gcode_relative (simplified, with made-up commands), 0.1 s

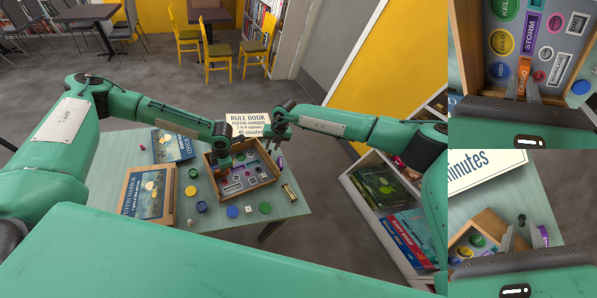R 643 -96 64, 0 0 -100, 8 -100 0, 30. L 481 104 56, 0 0 -100, -83 -56 0, 16. Base. Camera 130 17 647, 61 14 -78, 22 -98 0

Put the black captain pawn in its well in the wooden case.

T1 G91 G1 X0.6 Y0.0 Z-6.6
T2 G91 G1 X0.0 Y0.0 Z0.0 A0.0 B0.0 C0.0 S13.5
